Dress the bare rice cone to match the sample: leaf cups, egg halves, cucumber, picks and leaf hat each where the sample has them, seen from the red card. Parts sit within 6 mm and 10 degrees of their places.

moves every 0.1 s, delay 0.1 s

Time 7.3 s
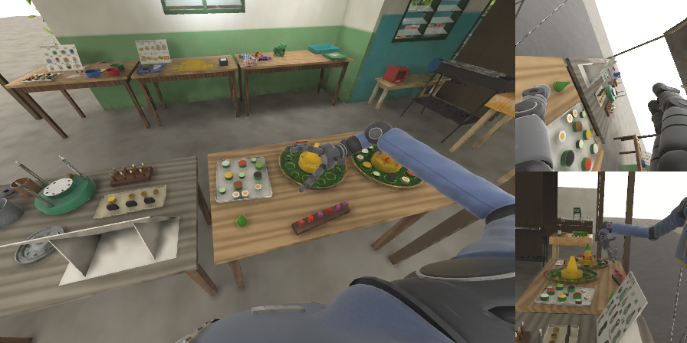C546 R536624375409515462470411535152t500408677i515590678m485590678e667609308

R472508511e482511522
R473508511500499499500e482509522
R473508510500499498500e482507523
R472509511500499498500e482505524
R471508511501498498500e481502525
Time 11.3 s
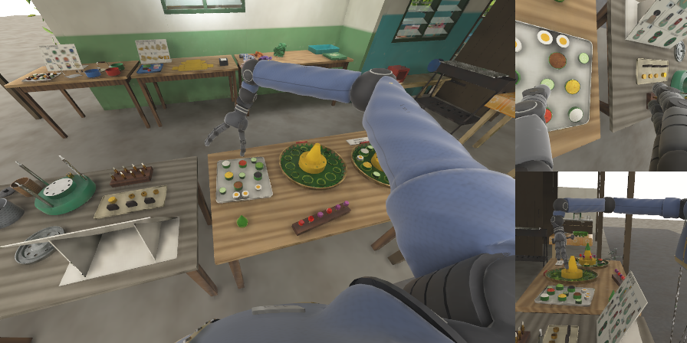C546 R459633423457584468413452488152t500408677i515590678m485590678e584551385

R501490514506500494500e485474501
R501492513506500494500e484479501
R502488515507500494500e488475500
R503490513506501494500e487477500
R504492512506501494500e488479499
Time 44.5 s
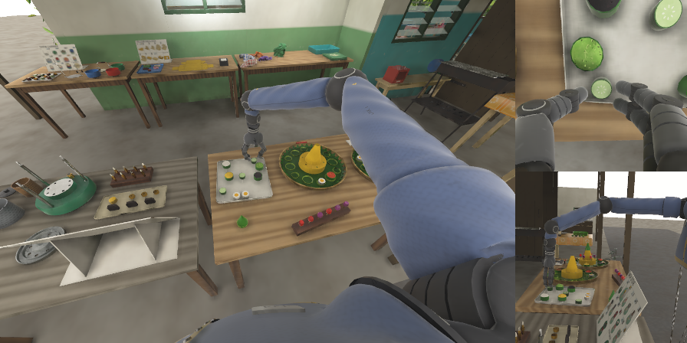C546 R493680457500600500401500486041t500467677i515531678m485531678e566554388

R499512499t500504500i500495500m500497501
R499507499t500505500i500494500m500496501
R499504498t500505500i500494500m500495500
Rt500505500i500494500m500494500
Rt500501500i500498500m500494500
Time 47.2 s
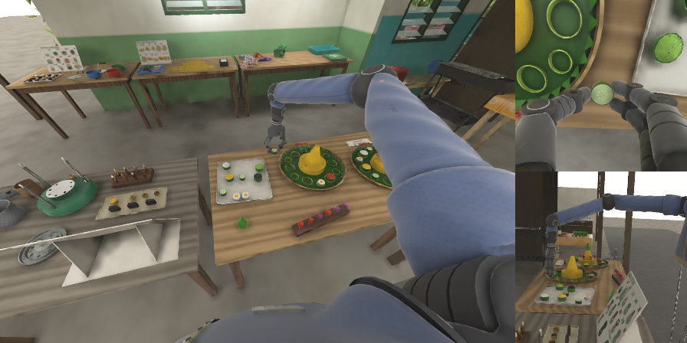C546 R528674470500600500402500478027t500474676i515524678m485523678e585550385

R551499517500497500500e513501497
R551499518501498499500e511501498
R551502516501498499500e508504498
R552501517501497499500
R549504516500497500500
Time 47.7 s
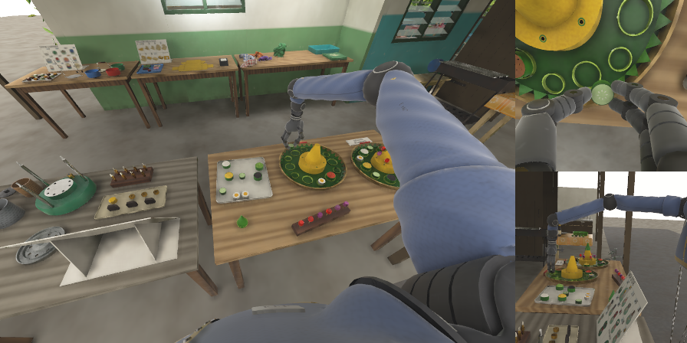C546 R556672479500600500404500474027t500474676i515524678m485523678e592548383

R545509514500498499500
R534511511501498499500
R521512507
R510510503
R503504500
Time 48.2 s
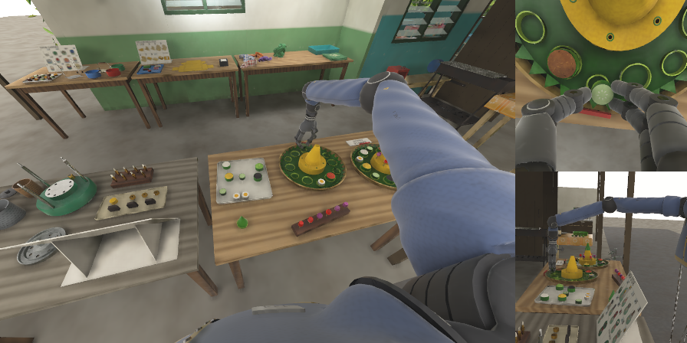C546 R577678486500600500405500470027t500474676i515524678m485523678e591555383

R500500499
R500499498500499500500
hold
R499499499
hold
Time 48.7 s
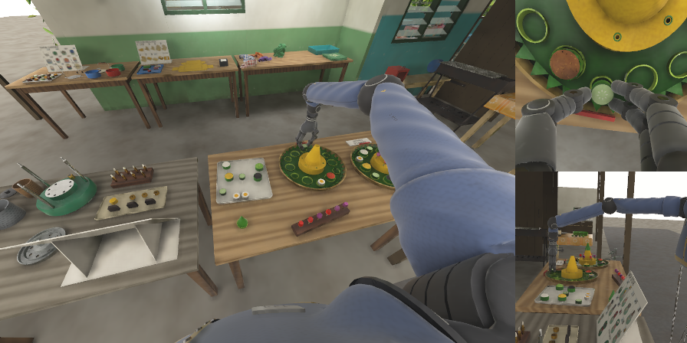C546 R578679487500600500405500469027t500474676i515524678m485523678e591556383

R499501499
R499505500
R499510501
R499513500
R500512499t500506499i500495499m500496499
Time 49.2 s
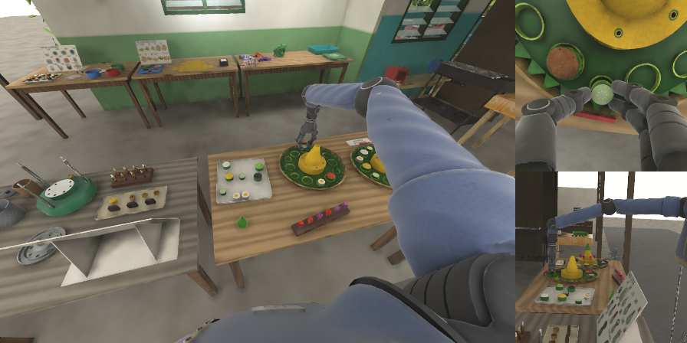C546 R578683488500600500405500469027t500474676i515524678m485523678e588559384

R499507498t500499500i500499500m500499500
R499502499t500498500i500502500m500502500
R499500499t500498500i500503500m500503500
Rt500497500i500504500m500504500
Rt500496500i500506500m500506500
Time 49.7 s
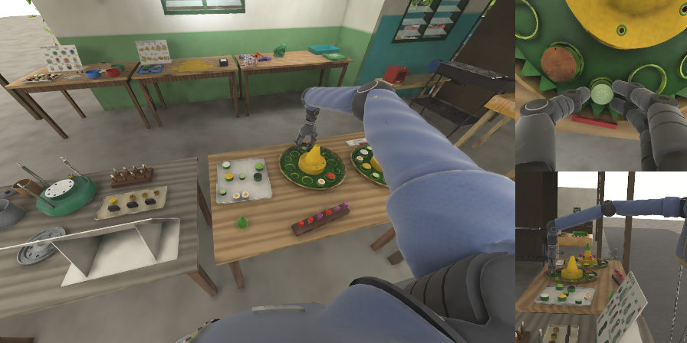C546 R578685488500600500405500469032t500471677i515527679m485526678e588561384

Rt500496500i500504500
Rt500498500
hold
R499499498
hold
hold
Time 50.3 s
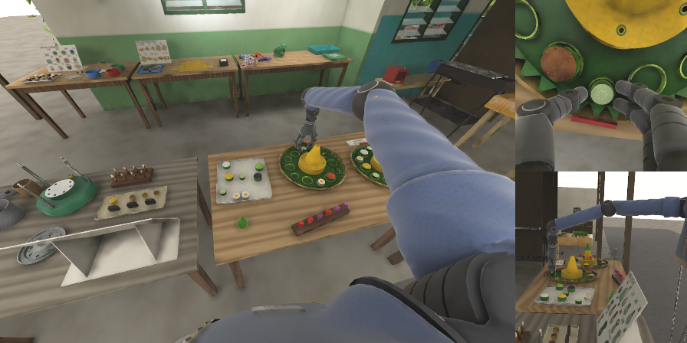C546 R578685487500600500405500469041t500467677i515531679m485531678e588561384

hold
R499490499
R498481498t500496500i500504500m500504500
R490473496500499500500t500493500i500507500m500507500
R479472492500497500500
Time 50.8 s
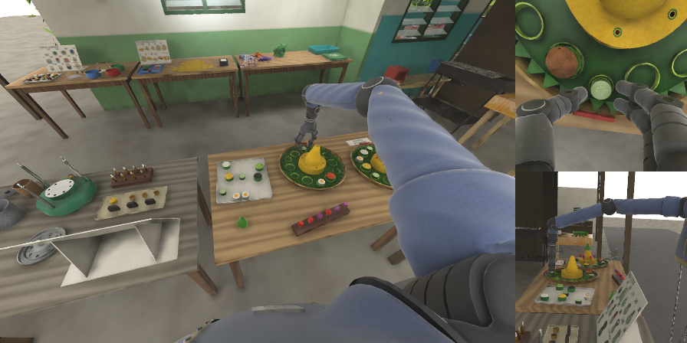C546 R577679487500600500405500469044t500466677i515533679m485533678e589558383

R464477488500494500500
R455484484500493500500
R448491482499492500500
R448495482499492500500
R447498483500492500500
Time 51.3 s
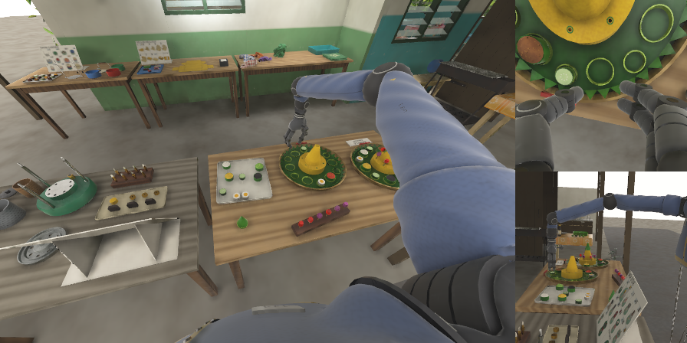C546 R556670481501600500409501458055t500461677i515538679m485538678e592548383

R447498483500492500500
R447499483499493501500e479496504
R446499483499492501500
R448500482500492500500
R448498483500492500500
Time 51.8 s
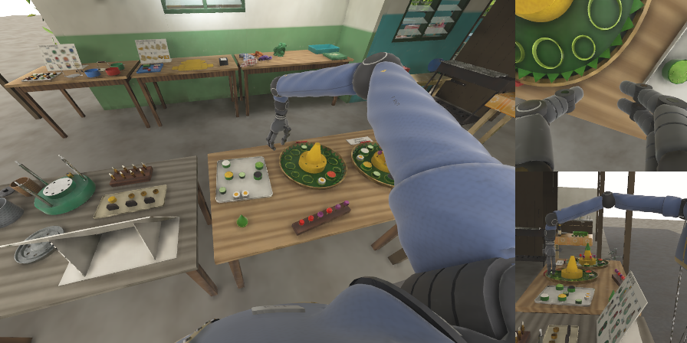C546 R528667472501600500416501445055t500461677i515538679m485538678e583543385

R448501482500492500500
R446500482500492501500
R447500483500493501500e469499504
R447500483500493500500
R447500483500492500500
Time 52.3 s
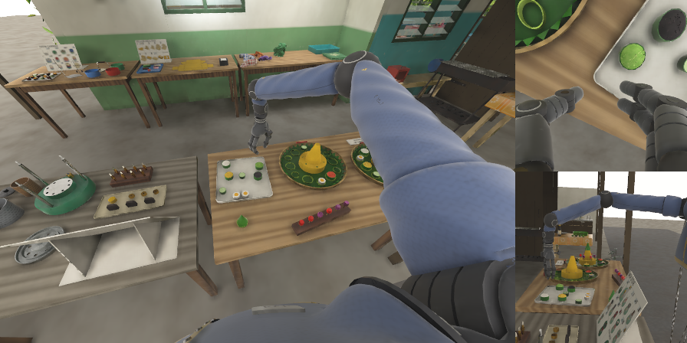C546 R500668464500600500425501434055t500461677i515538679m485538678e569543387

R447500482500492500500
R448500482500492500500
R447501483500492500500e460500500
R447502483500492501500
R448503483500492501500
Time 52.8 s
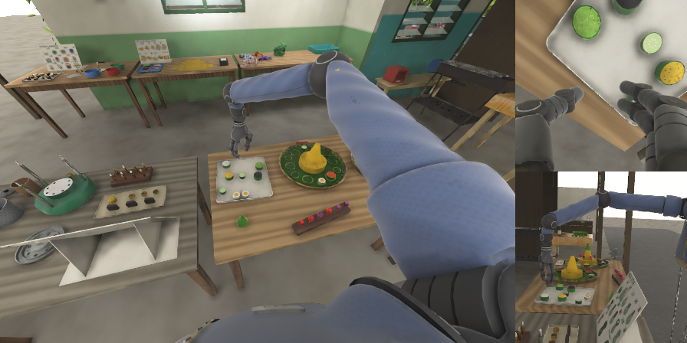C546 R472668455500600500436501423055t500461677i515538679m485538678e551543388

R453506484500493500500
R458509486500493500500
R470511489500494500500
R483511494500495500500
R492507497
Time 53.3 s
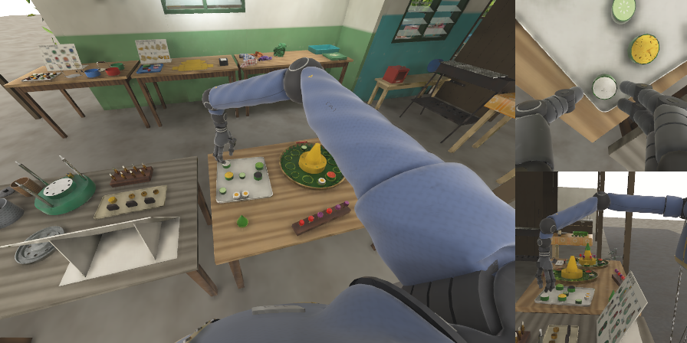C546 R451673448501600500446500416055t500461677i515538679m485538678e531547386

hold
hold
hold
R499506499
R499512499
R499517499
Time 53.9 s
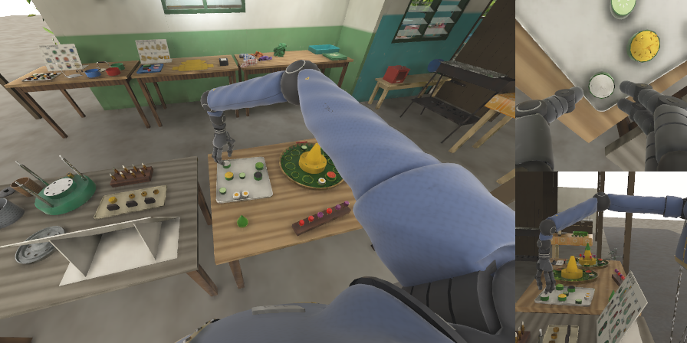C546 R450674448500600500447500415055t500461677i515538679m485538678e530548386

R499518499
R499516499e496509499
R500513499t500505500i500495500m500495500e496507499
R500507499i500494500e497506500
R499502500t500505500i500494500m500495500e497503500
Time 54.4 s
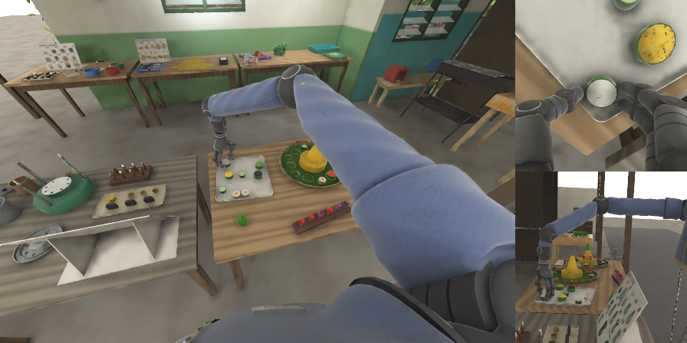C546 R450680448501600500447500415054t500461677i515538679m485537678e528551386

Rt500505500i500494500m500495500e497502500
R500503498t500501500i500499499m500495500
Rt500501500i500498499m500499500
Rt500506498i500495498m500497499
R499498499t500511497i500491498m500494498
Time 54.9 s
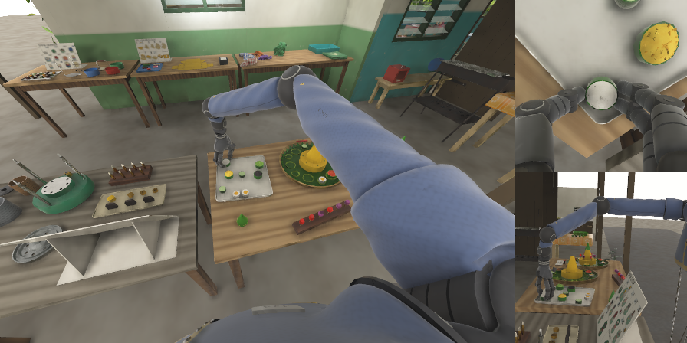C546 R450681448500600500447500415045t500464677i515533678m485532679e528551386

R500491499t500514496i500489497m500491497
R503482500
R515476503i500490498e515479503
R529475506e527478504
R542480510e536483504
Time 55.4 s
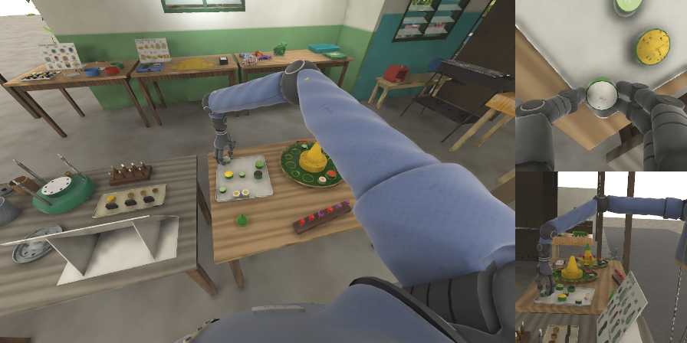C546 R453676449500600500447500415042t500467676i515532678m485531678e532547386

R550489512500500500500e539489503
R553493513
R553495513
R553498513
R554500513
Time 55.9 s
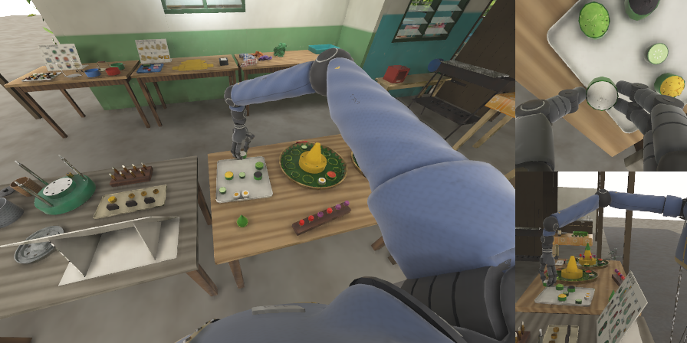C546 R481670456500600501447500415042t500467676i515532678m485531678e557541388

R554500513
R554500513e532497497
R554500513e531496496
R554500513e528497496
R553499513e530501495
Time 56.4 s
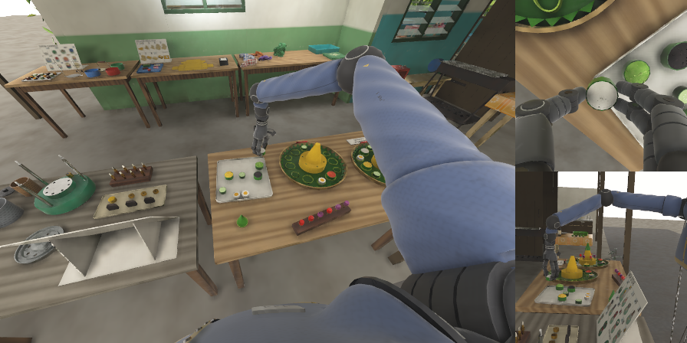C546 R507670463500600500447500415042t500467676i515532678m485531678e572539386

R553499513e532511495
R554500513
R554501513
R553502513
R552503512
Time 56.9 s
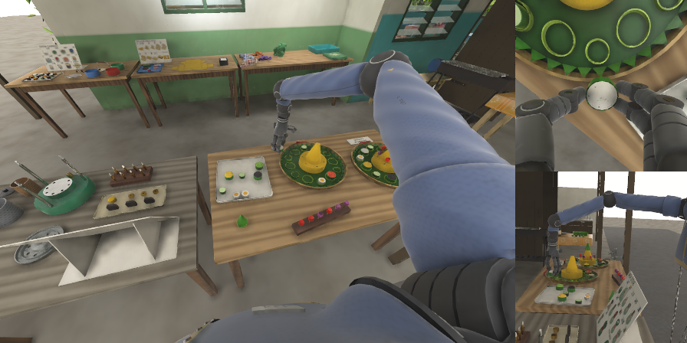C546 R536670471500600500447500415042t500467676i515532678m485531678e588542384

R550506512
R543509510e514515497
R530511507e510517499
R517511503
R506507501
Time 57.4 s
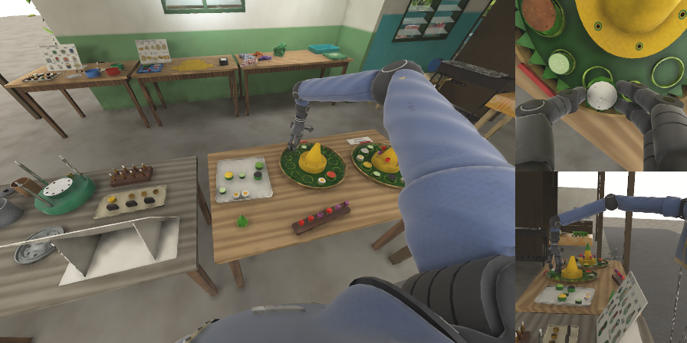C546 R560674477500600500447500415042t500467676i515531678m485531678e597548381

hold
R500500499
hold
hold
hold
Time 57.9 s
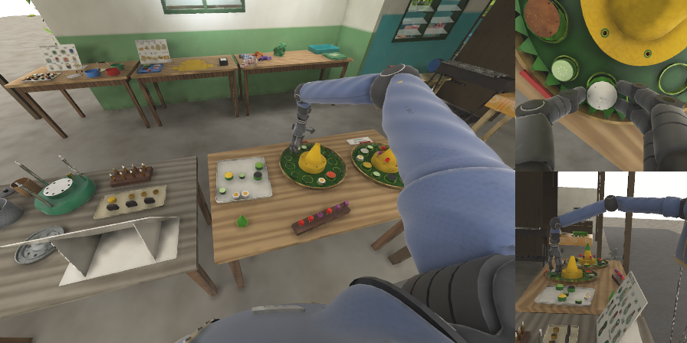C546 R562677477500600500447500415042t500467676i515531678m485531678e597549381

R498503499
R497508499
R498513498
R499514499500499501500t500509498i500493499m500494499
R499510499t500503500i500498500m500498500
R499504499t500499500i500501500m500501500
